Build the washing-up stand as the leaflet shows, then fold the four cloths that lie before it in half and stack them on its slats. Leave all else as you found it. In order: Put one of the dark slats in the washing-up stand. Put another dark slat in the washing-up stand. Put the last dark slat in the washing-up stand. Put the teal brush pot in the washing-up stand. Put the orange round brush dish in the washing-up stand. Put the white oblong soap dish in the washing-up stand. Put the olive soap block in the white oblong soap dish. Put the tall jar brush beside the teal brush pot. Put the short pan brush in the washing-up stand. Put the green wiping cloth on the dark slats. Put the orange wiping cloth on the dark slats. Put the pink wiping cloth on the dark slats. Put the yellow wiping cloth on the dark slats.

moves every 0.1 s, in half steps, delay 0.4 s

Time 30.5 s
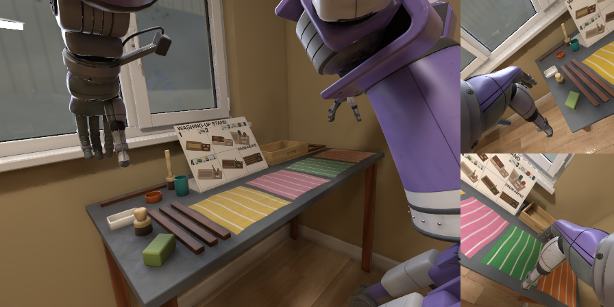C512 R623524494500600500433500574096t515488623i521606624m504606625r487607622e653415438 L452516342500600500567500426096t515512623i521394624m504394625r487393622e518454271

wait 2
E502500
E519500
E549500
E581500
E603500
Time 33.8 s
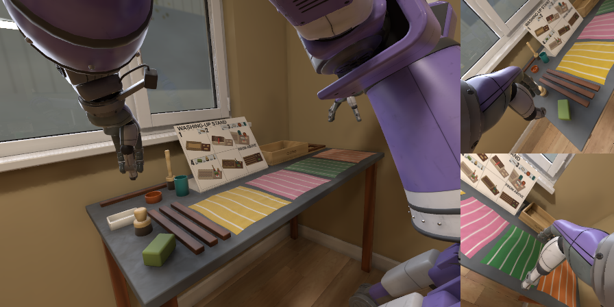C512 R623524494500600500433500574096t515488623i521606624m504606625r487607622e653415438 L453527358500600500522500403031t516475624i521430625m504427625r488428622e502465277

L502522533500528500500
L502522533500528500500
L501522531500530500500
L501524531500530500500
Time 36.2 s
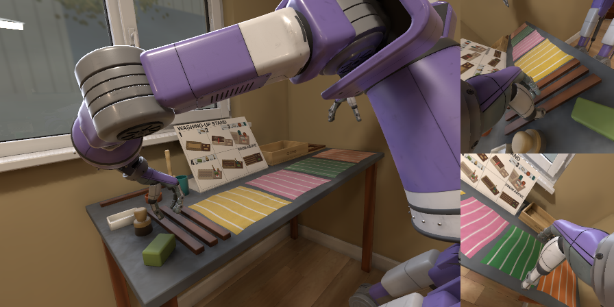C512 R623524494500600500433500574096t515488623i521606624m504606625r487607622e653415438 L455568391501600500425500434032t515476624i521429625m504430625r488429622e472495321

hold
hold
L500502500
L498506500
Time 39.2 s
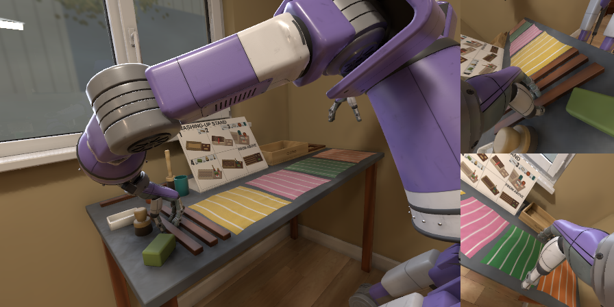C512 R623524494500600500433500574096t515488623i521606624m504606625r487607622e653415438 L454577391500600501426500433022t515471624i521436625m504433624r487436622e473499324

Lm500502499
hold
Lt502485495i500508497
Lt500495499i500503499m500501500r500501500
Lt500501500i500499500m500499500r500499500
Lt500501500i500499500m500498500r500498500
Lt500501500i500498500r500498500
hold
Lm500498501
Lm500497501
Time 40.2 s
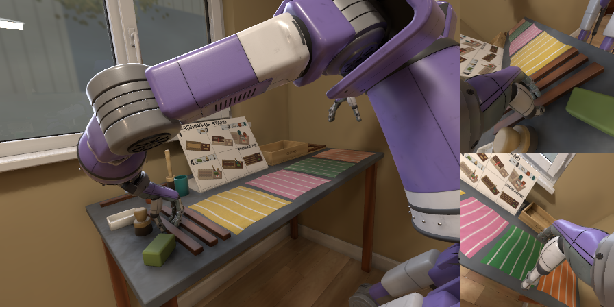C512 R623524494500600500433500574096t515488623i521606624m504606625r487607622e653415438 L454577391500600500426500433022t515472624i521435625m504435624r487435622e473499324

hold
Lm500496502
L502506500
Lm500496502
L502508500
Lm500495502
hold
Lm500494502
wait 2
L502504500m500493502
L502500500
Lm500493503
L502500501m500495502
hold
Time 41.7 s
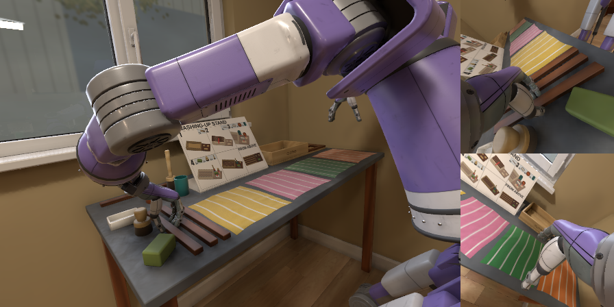C512 R623524494500600500433500574096t515488623i521606624m504606625r487607622e653415438 L454577391500600501426501433024t515473624i521434625m504434624r487434622e473499324

Lm500498501
Lt500497500i500502500m500501500r500504499
Lt500495500i500504500m500505500r500506499
Lt501500500m500506499r500506500
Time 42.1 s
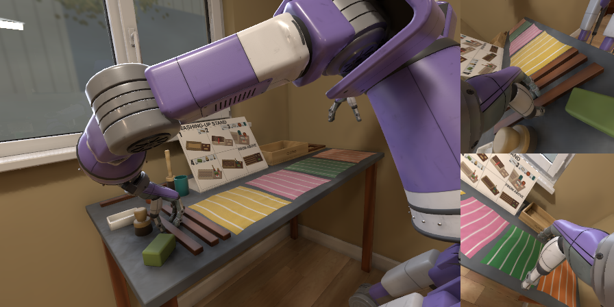C512 R623524494500600500433500574096t515488623i521606624m504606625r487607622e653415438 L454577391500600500426500433026t515473624i521434625m504430626r487434622e473499323

Li500499500m500506500r501500500
Lm500506500
Lt500499500m500505500
Lt501491498i500505499m500501499r500502499
Lt501483496i500509498m500503498
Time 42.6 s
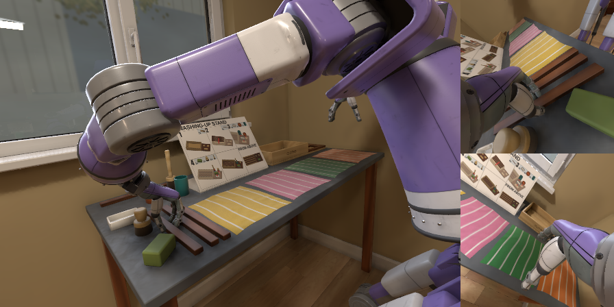C512 R623524494500600500433500574096t515488623i521606624m504606625r487607622e653415438 L454577391500600500426500433023t515473625i521436625m504435625r487437622e473499324

Lt502477493i500512497m500506497r500503499
Lm500507497
Li499512497m500508497
Lt502479493
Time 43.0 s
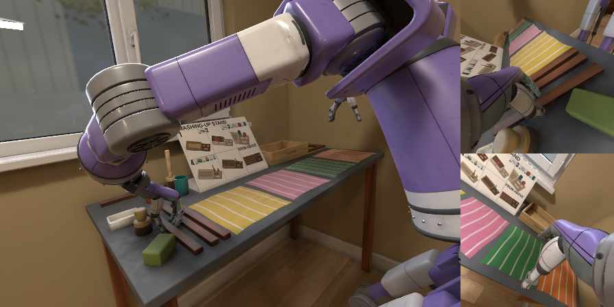C512 R623524494500600500433500574096t515488623i521606624m504606625r487607622e653415438 L454577391500600500426500433021t515472624i521437625m504437626r488437621e473499324

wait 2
L498496500
L498490500
L500480500
L502470500
L500460500
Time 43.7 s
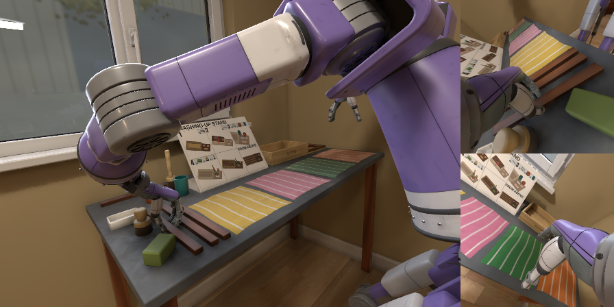C512 R623524494500600500433500574096t515488623i521606624m504606625r487607622e653415438 L454577391500600500426500433019t515471624i521437626m504437626r488437621e473499324

L498452500e496474491
L500448500
L500446498500500498500
L499450496
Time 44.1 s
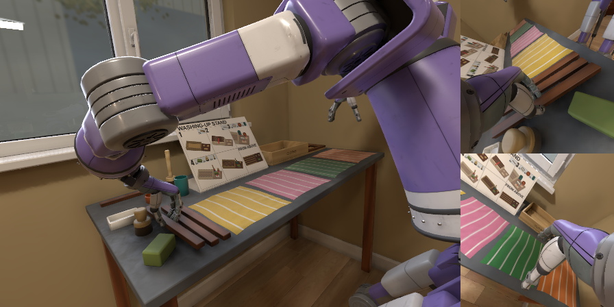C512 R623524494500600500433500574096t515488623i521606624m504606625r487607622e653415438 L454572391500600500426500433019t516471624i521437626m504437626r488438621e473497322

L496452493
L493454487
L493456481t500479493i500513495
L490460476
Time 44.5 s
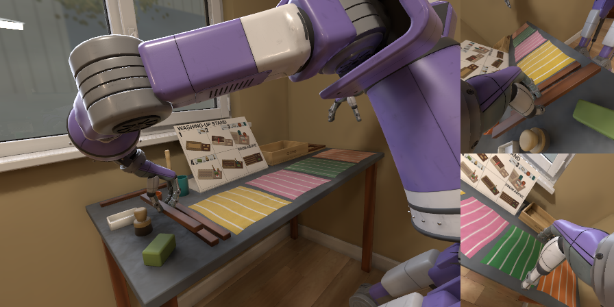C512 R623524494500600500433500574096t515488623i521606624m504606625r487607622e654415438 L454561390500600500426500433019t516471624i521437626m504437626r488438621e472492319

L487462470
L485466464
L485468462
L483466463
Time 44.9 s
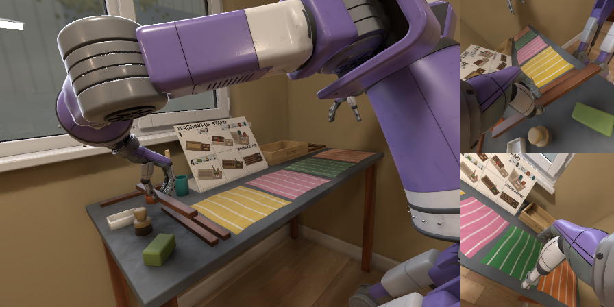C512 R623524494500600500433500574096t515488623i521606624m504606625r487607622e654415438 L453551387500600500426500433019t515471624i521437625m504437626r488438621e473488316

L483466465
L485466464
L485468464
L487472470
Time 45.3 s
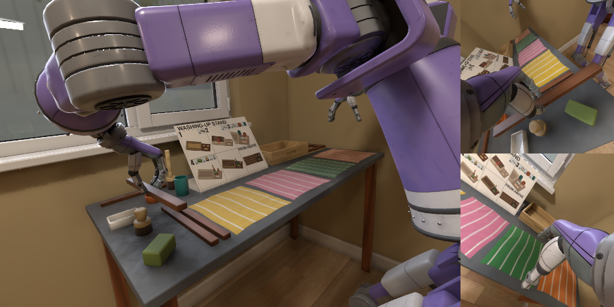C512 R623524494500600500433500574096t515488623i521606624m504606625r487607622e654415438 L450544380500600500426500433019t515471624i521437625m504437626r488438621e474485311

L490480476
L494486483
L496490491
hold
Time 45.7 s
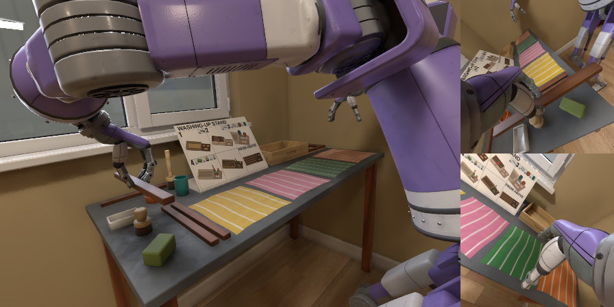C512 R623524494500600500433500574096t515488623i521606624m504606625r487607622e654415438 L446536372500600500426500433019t515471624i521437625m504437626r488438621e476482307

hold
hold
B500502500
L500500500 B500506500
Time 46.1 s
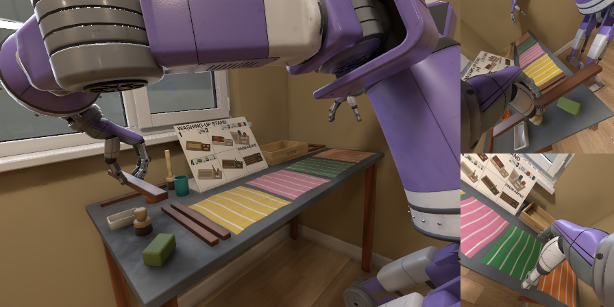C512 R623524494500600500433500574096t515488623i521606624m504606625r487607622e654415438 L445533369500600500426500433019t515471624i521437625m504437626r488438621e476481306

B500512500
B500519500
B500525500
B500529500
B500532501
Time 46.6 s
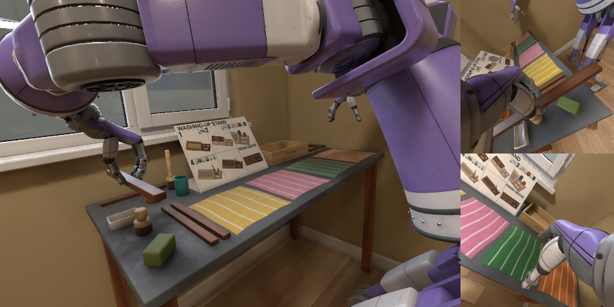C512 R622524493500600500433500574096t515488623i521606624m504606625r487607622e653415438 L444533368500600500426500433019t515471624i521437625m504437626r488438621e476481305

Lt499479493m501508496r500501500 B500533501
B500535500
B500534500
B500532500
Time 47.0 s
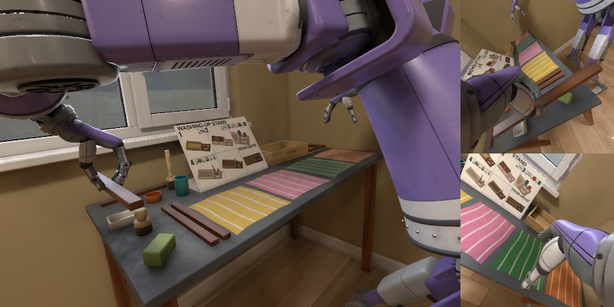C512 R614524485500600500433500574096t515488623i521606624m504606625r487607622e645415431 L435533360500600500426500433019t515471624i521437625m504437626r488438621e468481298

B500528500
B500524500
B500518500
B500512500
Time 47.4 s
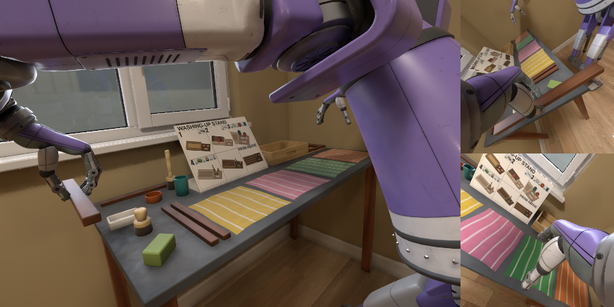C512 R602523475500600500433500574096t515488623i521606624m504606625r487607622e634415421 L424534350500600500426500433019t514471624i521438625m504437625r488437622e457481288

hold
hold
hold
hold
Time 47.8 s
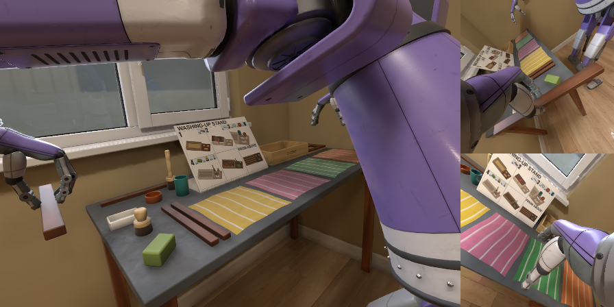C512 R595523469500600500433500574096t515488623i521606624m504606625r487607622e626415414 L417534344500600500426500433019t514471624i521438625m504437625r488437622e449481281

hold
hold
hold
R499504502
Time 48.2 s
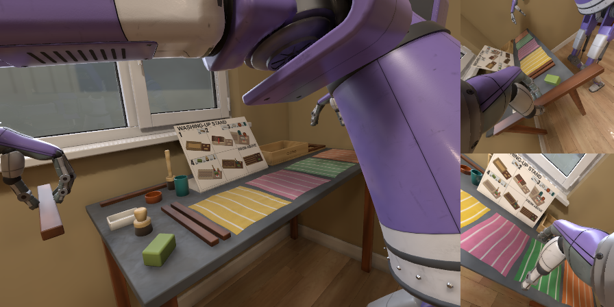C512 R595524469500600500433500574096t515488623i521606624m504606625r487607622e626415413 L417533344500600500426500433019t514471624i521438625m504437625r488437622e448481280

R493508504500498502500
R486512503499496504500 Lt501479494r500503499
R485518506499496506500
R479522507499494506500e541538515
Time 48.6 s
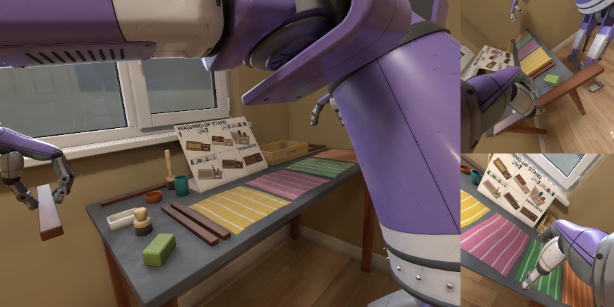C512 R595524469500600500433500574096t515488623i521606624m504606625r487607622e625415413 L417533344500600500426500433019t514471624i521438625m504437625r488437622e448481280

R473524508500494508500e545546516
R465526510502494508500
R457530510502492510500
R449530512501490512500
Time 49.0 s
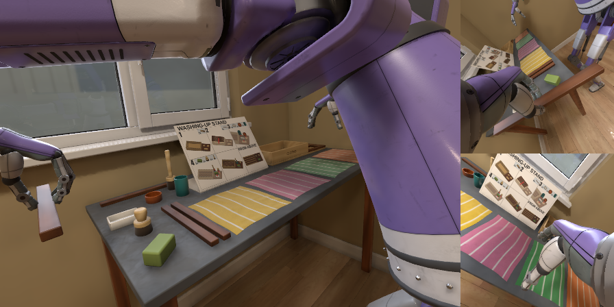C512 R592527470497600499431498573096t515488623i521606624m504606625r487607622e629418416 L417534343500600500426500433019t514471625i521438625m504437625r487438621e448481280

R442528514501490514500
R433526514503490514500
R425524514506490515500
R415520514506488515500
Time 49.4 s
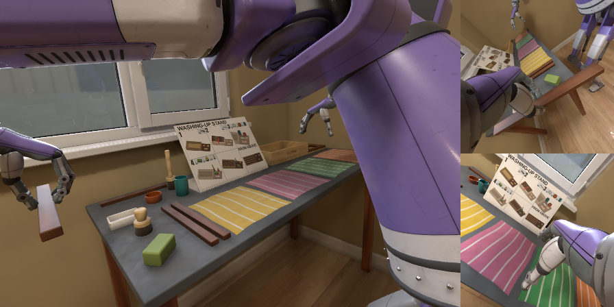C512 R583533472490599500427493568096t515488623i521606624m504606625r487607622e639430420 L417533343500600500426500433019t514471625i521438625m504437625r487438621e448481280

R409514513506488515500
R401510509506488517500
R394504505508486517500
R388500496511484512500
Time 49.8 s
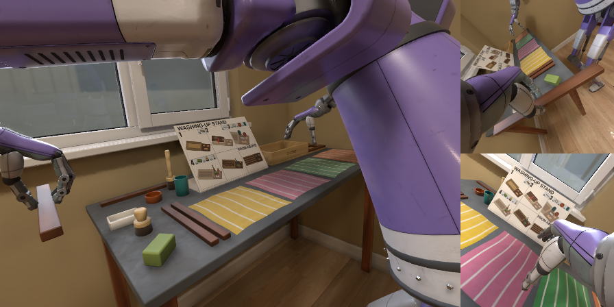C512 R568539475479598501424483562096t515488623i521606624m504606625r487607622e646448427 L417533343500600500426500433019t514471625i521438625m504437625r487438621e448481280

R388498488512480507500e460616532
R387496475512478505500 Lt502478493i499512496r501502500
R385494457511474502500
R389496440509472496500
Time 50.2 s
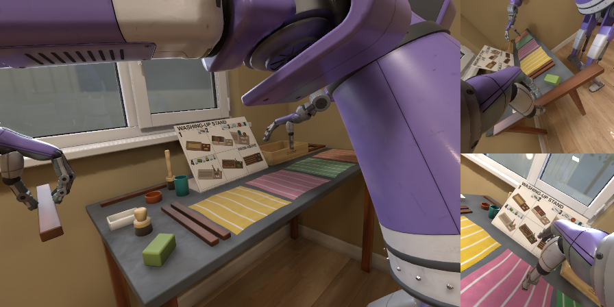C512 R545540476469595503420472553096t515488623i521606624m504606625r487607622e645471435 L417533343500600500426500433019t514471625i521438625m504437625r487438621e448481280

R397492428504470493500
R405490414500468490500 Lm500507498
R415488403499466486500
R424484397498462484500e397536516
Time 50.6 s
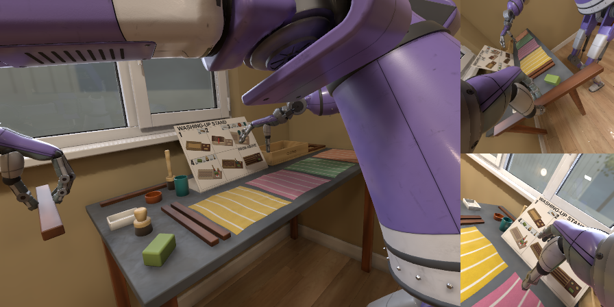C512 R520540470466594504412467535096t515488623i521606624m504606625r487607622e633495443 L417534344500600500426500433019t515471625i521438625m504438625r488438622e448481280

R434480396498462484500e396526512
R450478401502464483500e403514509
R461478406504464483500e409504505
R471478414505466485500e416498501
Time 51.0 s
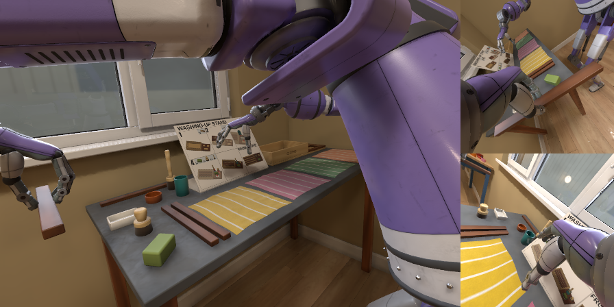C512 R501538450475597497404476512096t515488623i521606624m504606625r487607622e613507448 L417533344500600500426500433019t515471625i521438625m504438626r488438622e448481280

R481478428507470486500e430494500
R487480437507472488500e438492498
R493484452508478490500e450492497
R496488464506484492500
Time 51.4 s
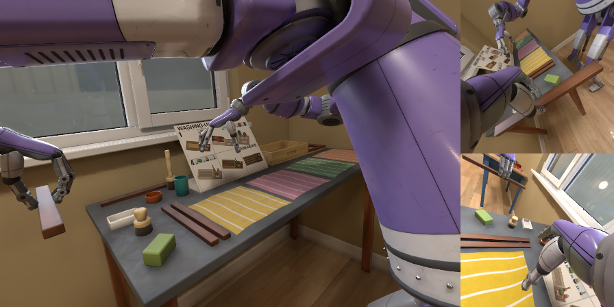C512 R491533429489599494402488485096t515488623i521606624m504606625r487607622e591511450 L417533343500600500426500433019t515471625i521438625m504438626r488438622e448481280

R497490478503490495500
R499494486501494498500
hold
hold
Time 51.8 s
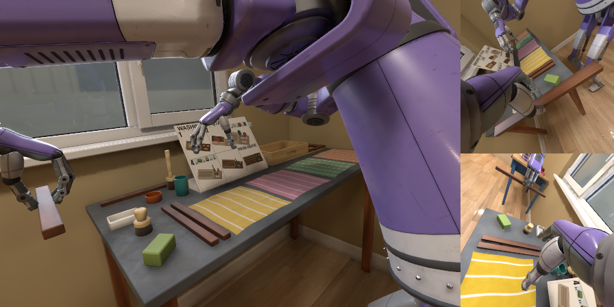C512 R489530418498600498405497468096t515488623i521606624m504606625r487607622e577509450 L417534343500600500426500433019t515471625i521438625m504438626r488438622e448481280

R500502500
R498504499500498500500t500506501i500494501m500494500r500494500 L502500501t501480494i499511497m501506497
R493508496500496500500t500511501i500489501m500488500r500488500 L505502505t501482494i499510497
R486516491500494500500t500512501i500488501m500488500r500488500 L509502510t501483495i500509497
R478524485500492500500t500513500i500488500m500488500r500488500 L512504516t501484495i500509497m500505498r500501500
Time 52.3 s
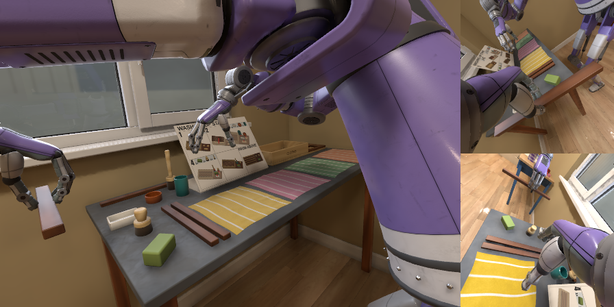C512 R488528415500600500407500463096t515488623i521606624m504606625r487607622e574508450 L417533343500600500426500433019t515471625i521438625m504438626r488438622e448481280

R471530480500490500500t500512500i500489500m500488500r500488500 L518506523t500485496
R463538476500486500500t500512500i500489500m500488500r500488500 L521508528i499508497
R461540476500486500500t500512500i500489500m500488500r500488500 L523506527t500486496
R461542474500486500500t500511500i500489500m500488500r500488500 L523506527
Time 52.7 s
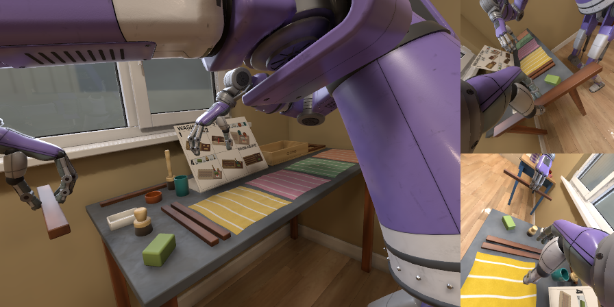C512 R487530414500600500408500461082t515498624i521595626m504596625r488596622e572509449 L418534345500600500426500433019t515471625i520438625m505438625r488438622e448481280

R463540474500486502500t500510500i500490500m500490500r500494500 L523508527i500508498
R462542472500484502500t500502500i500494500m500495500r500495500 L523508529
R463540474500486500500t500502500m500497500r500497500 L523508527m500504498
R463540476500486500500i500498500r500497500 L523508527
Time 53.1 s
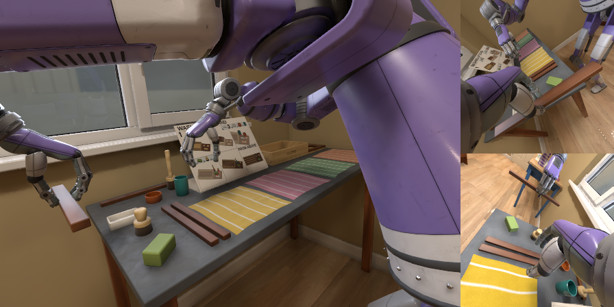C512 R479538409501600500412501452052t515513624i521580626m504581625r488581622e565512445 L422535350500600500426500433019t515472625i520437625m504437625r488438622e448482281

R465542475500486502500t500506499i500496499m500497499 L523508527
R468544477500488502500t500501500i500499500m500499500 L523506529
R473548482500490500500t500501500i500501500m500501500 L523506529
R481550488500494500500m500501500 L521506528
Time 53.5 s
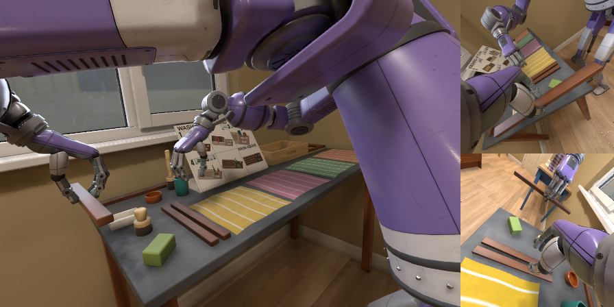C512 R471547403501600500418501443036t515520624i521571626m504571625r488572622e558515440 L427537356500600500426500433019t515472625i520437625m504437625r488438622e447483283

R490554492500496502500 L523508527
R495556497 L523508527
R498550499 L520506524
R500538500 L514504517
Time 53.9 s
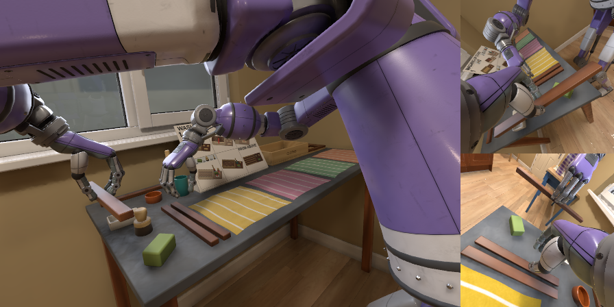C512 R464557398501600500424501435031t515523624i521569625m504570625r488571622e551518434 L432539362500600500426500433020t515472625i520437625m504437625r488438622e446485285

R500528500500500500500 L509502510
R500516500 L506502507
R500508500
hold
